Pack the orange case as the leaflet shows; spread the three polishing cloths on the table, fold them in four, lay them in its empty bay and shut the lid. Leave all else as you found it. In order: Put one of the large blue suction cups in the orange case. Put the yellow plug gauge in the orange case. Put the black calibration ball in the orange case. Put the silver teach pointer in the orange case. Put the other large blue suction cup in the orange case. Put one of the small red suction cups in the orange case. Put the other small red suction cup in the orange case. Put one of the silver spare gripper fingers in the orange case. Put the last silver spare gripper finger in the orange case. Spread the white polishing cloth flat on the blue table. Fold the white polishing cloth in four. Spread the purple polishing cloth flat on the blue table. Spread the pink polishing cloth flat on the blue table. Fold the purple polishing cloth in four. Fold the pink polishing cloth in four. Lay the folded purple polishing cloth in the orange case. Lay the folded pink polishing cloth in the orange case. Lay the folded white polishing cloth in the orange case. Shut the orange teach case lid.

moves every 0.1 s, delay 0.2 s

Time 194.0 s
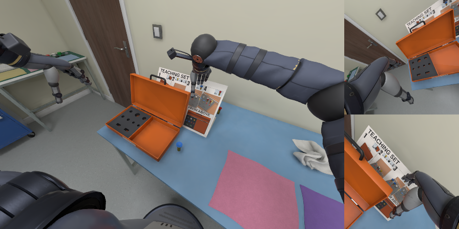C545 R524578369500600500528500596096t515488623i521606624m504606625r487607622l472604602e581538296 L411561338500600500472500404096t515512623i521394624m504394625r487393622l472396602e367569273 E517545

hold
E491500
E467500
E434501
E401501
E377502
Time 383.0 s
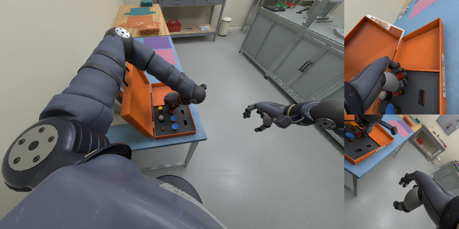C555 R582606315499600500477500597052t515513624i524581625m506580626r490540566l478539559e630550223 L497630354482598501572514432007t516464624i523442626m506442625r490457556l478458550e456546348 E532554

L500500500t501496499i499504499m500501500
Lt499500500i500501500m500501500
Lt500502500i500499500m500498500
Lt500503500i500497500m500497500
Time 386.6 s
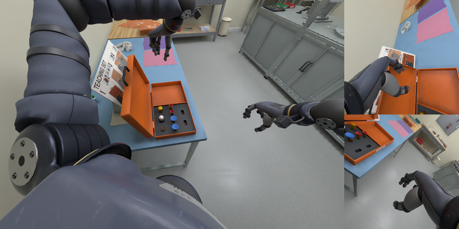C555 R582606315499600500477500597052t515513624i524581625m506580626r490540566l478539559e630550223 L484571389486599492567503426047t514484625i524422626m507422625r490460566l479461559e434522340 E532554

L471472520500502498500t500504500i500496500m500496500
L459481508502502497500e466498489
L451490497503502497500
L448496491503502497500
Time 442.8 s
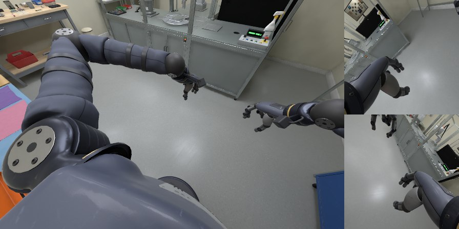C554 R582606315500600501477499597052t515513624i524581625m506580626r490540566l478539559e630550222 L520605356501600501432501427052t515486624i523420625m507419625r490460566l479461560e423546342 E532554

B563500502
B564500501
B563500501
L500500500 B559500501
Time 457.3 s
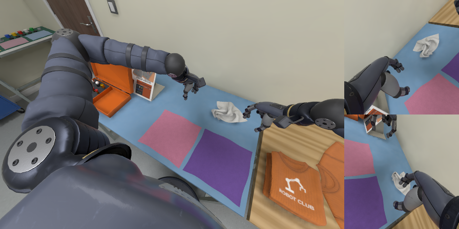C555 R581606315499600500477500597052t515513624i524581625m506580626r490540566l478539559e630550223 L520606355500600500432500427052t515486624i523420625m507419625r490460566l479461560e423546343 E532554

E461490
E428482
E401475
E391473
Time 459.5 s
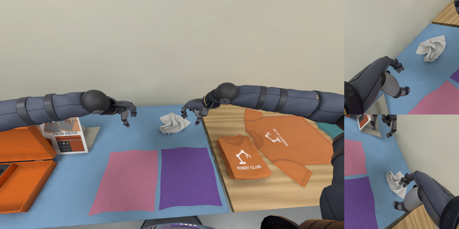C546 R521610345499600499426500567052t515513624i524581625m506580626r490540566l478539559e612553295 L447609343500600499486500401052t515486624i523420625m507419625r490460566l479461560e374548276 E497546

hold
hold
hold
hold
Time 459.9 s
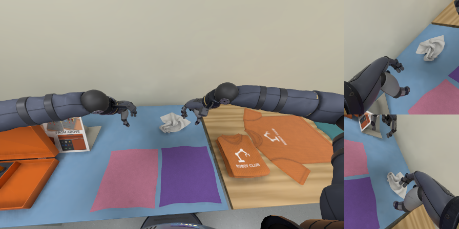C546 R521609346499600500426500567052t515513624i524581625m506580626r490540566l478539559e613553297 L447609344500600500486500401052t515486624i523420625m507419625r490460566l479461560e374548279 E497546

hold
hold
hold
R499501501499501501500
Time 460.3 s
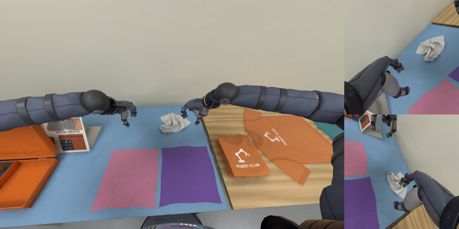C546 R521609346499600500426500567052t515513624i524581625m506580626r490540566l478539559e612553299 L447608345500600501486501401052t515486624i523420625m507419625r490460566l479461560e374548280 E497546

R496499497497502503500
R493498494494503506500
R490498493491505508500e499500501
R487498493489508511500e499500501
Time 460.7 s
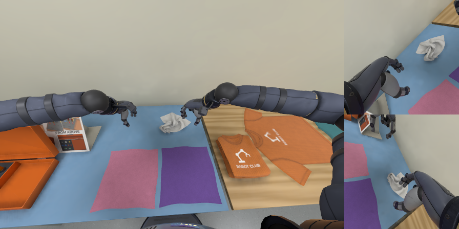C546 R519609345496600497427500569052t515513624i524581625m506580626r490540566l478539559e612553298 L447608345500600500486500401052t515486624i523420625m507419625r490460566l479461560e374548279 E497546

R483496493486510513500e498499502
R481493492483511516500e498501502
R479490491480513518500e499500501
R478486492478516520500e499502501
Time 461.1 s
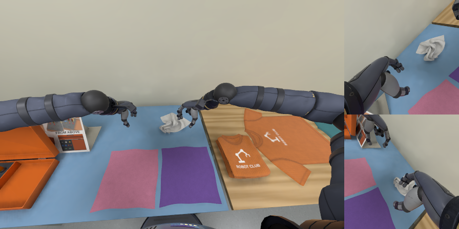C546 R512607341478596480436501577052t515513624i524581625m506580626r490540566l478539559e612553298 L447609345500600500486500401052t515486624i523420625m507419625r490460566l479461560e374548279 E497546

R477483495475518521500e499502501
R476479499472519523500e498501502
R477476503468521524500e497503503
R479472510466523525500e497502503 Le500496500
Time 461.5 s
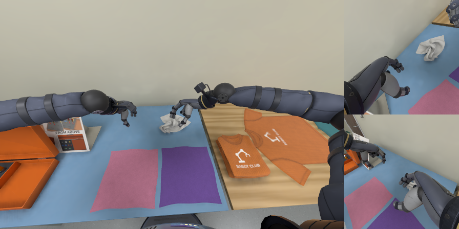C546 R502600338445573460454514588052t515513624i524581625m506580626r490540566l478539559e611553299 L447608345500600500486500401052t515486624i523420625m507419625r490460566l479461560e374548279 E497546

R482471516463525526500e497501503 Le500498500
R487469523461526527500e496502503
R492468531459528528500e496500503
R498471539456529528500e497501503
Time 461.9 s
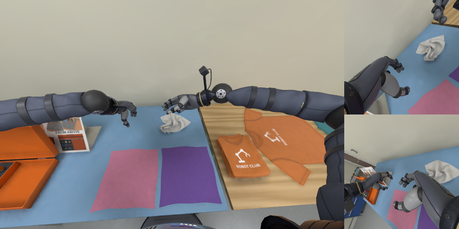C546 R492586343412523460474547584052t515513624i524581625m506580626r490540566l478539559e610554301 L447608345500600500486500401052t515486624i523420625m507419625r490460566l479461560e374548279 E497546

R504476544454529529500e496501504 Le500499500
R511482549453530531500e495501503
R519490551452531531500
R525498552452531532500
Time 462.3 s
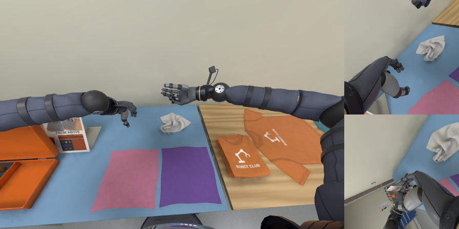C546 R491573362405470504476583550052t515513624i524581625m506580626r490540566l478539559e608555302 L447609345500600500486500401052t515486624i523420625m507419625r490460566l479461560e374548279 E497546

R530508550453532532500
R534518545453533533500
R537525539454533533500
R538533530455533533500
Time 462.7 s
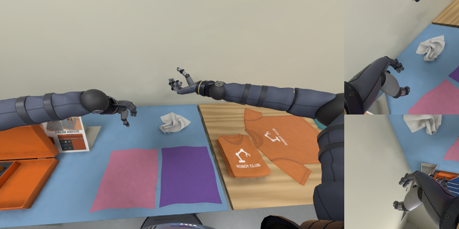C546 R504572386442459570447585506052t515513624i524581625m506580626r490540566l478539559e606554304 L447608345500600500486500401052t515486624i523420625m507419625r490460566l479461560e374548279 E497546

R538537522456534532500
R536540513458534531500e496498503
R532542505461535530500e495498504 Le500497500
R527540497463535529500e495500504 Le500499500
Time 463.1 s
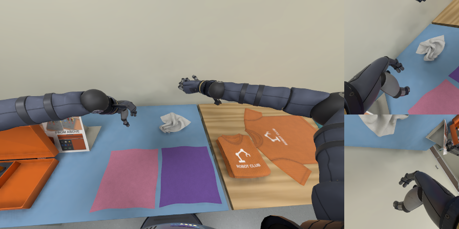C546 R522588400497504600413548496052t515513624i524581625m506580626r490540566l478539559e604555305 L447608345500600500486500401052t515486624i523420625m507419625r490460566l479461560e374548279 E497546

R517527493467533529500e495499503 Le500500500
R508513492472531529500e497497502
R503507491476529528500e496497503 Le500502500
R500505490477528526500e495496503
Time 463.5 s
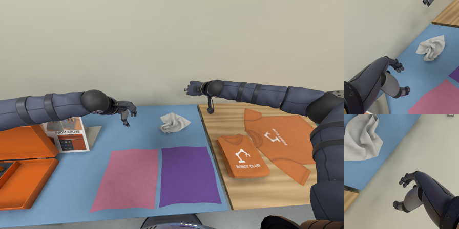C546 R533605398529558576404512527052t515513624i524581625m506580626r490540566l478539559e603555306 L447609345500600500486500401052t515486624i523420625m507419625r490460566l479461560e374548279 E497546

R498504489478526524500e497497502
R496501489480525522500e497498502
R495501489482523519500e498498501
R494502488484520516500e498499501
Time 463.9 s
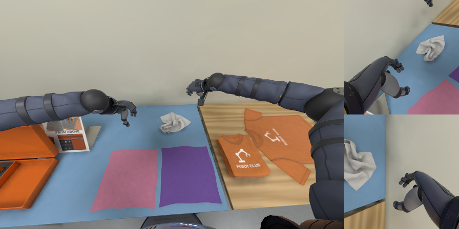C546 R533609392524589540422494562052t515513624i524581625m506580626r490540566l478539559e601554307 L447609345500600500486501401052t515486624i523420625m507419625r490460566l479461560e374549279 E497546

R494499491486518514500e498497501
R495499492488515512500e497498502
R496498493490512510500
R496498494492510507500
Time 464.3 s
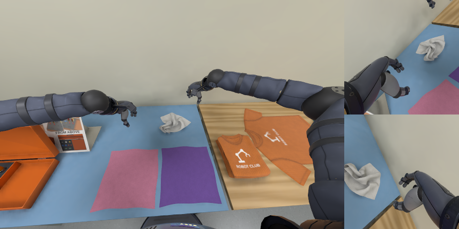C546 R530609387510599513445495583052t515513624i524581625m506580626r490540566l478539559e600553308 L447609345500600500486500401052t515486624i523420625m507419625r490460566l479461560e374548279 E497546

R497499495494507505500
R498500497496504503500
R500499499498502501500
hold
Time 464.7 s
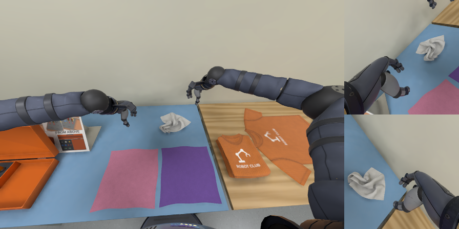C546 R528608384501600501457499590052t515513624i524581625m506580626r490540566l478539559e599552309 L447608345500600500486500401052t515486624i523420625m507419625r490460566l479461560e374548279 E497546

hold
hold
R500502500 L500502500
R500508500e500506500 L500508500e500509500
R500515500e500514500 L500515500e500516500
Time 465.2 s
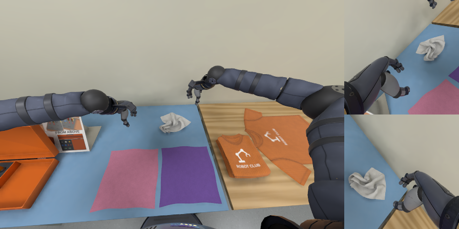C546 R528608383500600500458500591052t515513624i524581625m506580626r490540566l478539559e599552309 L447608345500600500486500401052t515486624i523420625m507419625r490460566l479461560e374548279 E497546

R500522500e500521500 L500522500e500522500
R500526500e500524500 L500526500e500524500
R500528500e500526500 L500528500e500526500
R500525500e500525500 L500525500e500525500
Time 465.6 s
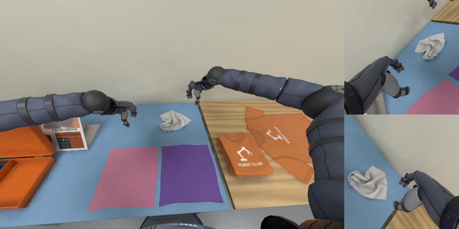C546 R528609384500600500458500591052t515513624i524581625m506580626r490540566l478539559e599551309 L447609345500600500486500401052t515486624i523420625m507419625r490460566l479461560e374547279 E497546

R500523500e500523500 L500523500e500523500
R500522499e500523500 L500522499e500522500
R500522499e500522500 L500521499e500521500
R500521500e500520500 L500520500e500520500
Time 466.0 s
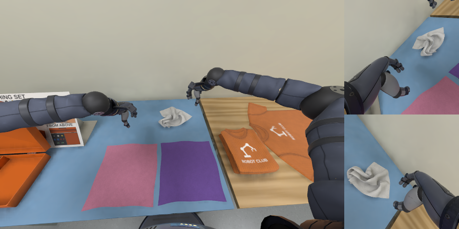C546 R528610384500600500458500591052t515513624i524581625m506580626r490540566l478539559e599552309 L447610345500600500486500401052t515486624i523420625m507419625r490460566l479461560e374548279 E497546

R500519500e500519500 L500519500e500520500
R500518500e500519500 L500518500e500519500
R500514500e500517500 L500514500e501516500
R500508500e500511500 L500508500e500511499
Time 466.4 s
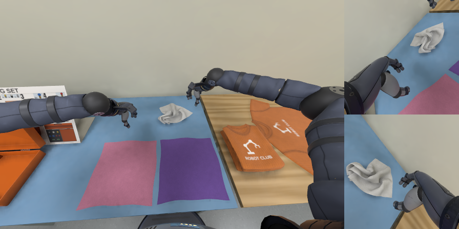C546 R528610383500600500458500591052t515513624i524581625m506580626r490540566l478539559e599552309 L447610344500600500486500401052t515486624i523420625m507419625r490460566l479461560e374548279 E497546

Le499505499
hold
hold
hold
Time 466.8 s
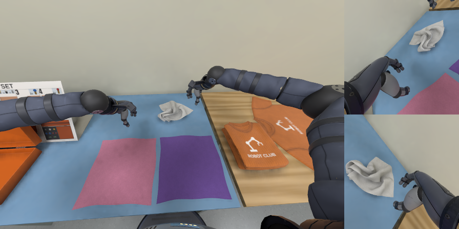C546 R528608383500600500458500591052t515513624i524581625m506580626r490540566l478539559e599552309 L447608345500600500486501401052t515486624i523420625m507419625r490460566l479461560e374548279 E497546

R499504501t500501500i500499500m500499500 L504501505500501500500i500501500m500501500
R498508502 L508501510500502500500t500499500
R498510503500501501500t500505500i499497500m500497499r500500499 L513502518500503500500t500494500i500502500m500503500r500500499l500500499
R498510503t500502500r500499500 L518503525500504500500t500498500i500502500r499500500l501500500
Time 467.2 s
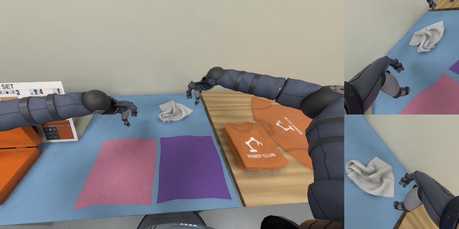C546 R528610384500600500458500591052t515514624i524580625m506580626r490540566l478539559e599553309 L448609346500600500485500401052t515486624i523420625m507420625r490460566l479461560e374549280 E497546

R498510503t500504499m500498499r500499500 L522504531500505500500t500496500i500502500
R498510503t500501500i500498500m500498500r500500501 L525505535500506500500t500499500i500503500m500502500r500500501
R498509503500501500500t500504500r500501500 L527505538500507500500t500496500i500501500e529501528
R497509503t500501500i500498500m500498500 L527504538500507500500t500499500i500503500m500503500e533500528
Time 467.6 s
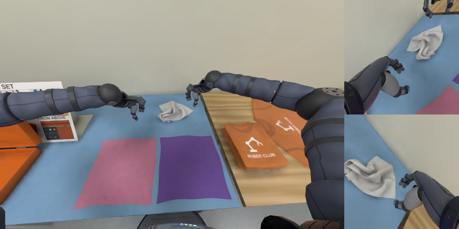C546 R527614385499600500458500591045t515518624i523578625m506577625r490540566l478539559e597555310 L456610357500600500478500402045t515483624i523422625m507422625r490460566l479461560e381549289 E497546

R497509503t500503500 L527504538501506500500t500497500i500501500e532504525
R498509503t499500500i500498500m500498500 L527505538501506500500t500493499i500504500m500504499r500500498l500500498e534507524
R498509503500501500500t500503500m500499500 L527505538501507500500t500499500i500501500m500501500r500500499l499500500e535508522
R498510503t500501500i500498500m500498500 L527505538501507500500t500495499i500503499m500503499r500500499l500500499e537508520
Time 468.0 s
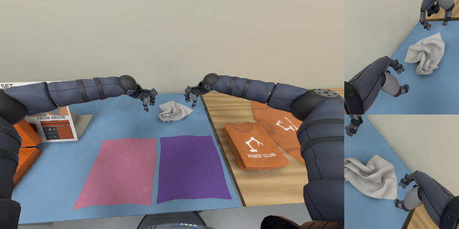C546 R525618386499600500459500591041t515520624i523576625m506575625r490541566l478539559e596557311 L467612373500600499469499405040t515480624i523425625m507425625r490460566l479461560e394550300 E497546

R497510503t500503500m500499500 L526508537501506500500t500501500i501500500m499500500r500500501l500500501
R497509503t500501500i500498500m500498500 L524513536501505500500t500495499i500503500m500503499r500500499l501500499
R498509503500501500500t500503500m500499500 L519523532t500500501i500499500m500500501r500500501l500500501
R498510502t500499500 L512532525501501500500t500495500i499502500m500503500r500500499l500500499
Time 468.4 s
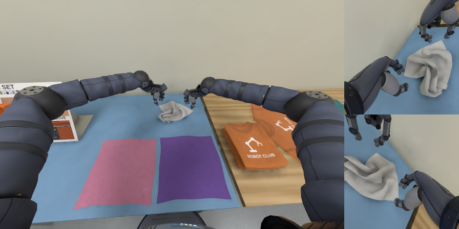C546 R524623388500600500460500592037t515522624i523574625m506574625r490541566l478539559e594559312 L479616389500600499460499408034t515476624i524427625m506428625r490460565l479461559e411554310 E497546

R498512501 L506529514t500504501i500500501m500499501r500500501l500500501
R499514500 L501522505
R500514499 L499515501
R500512499 L498512500500500500500
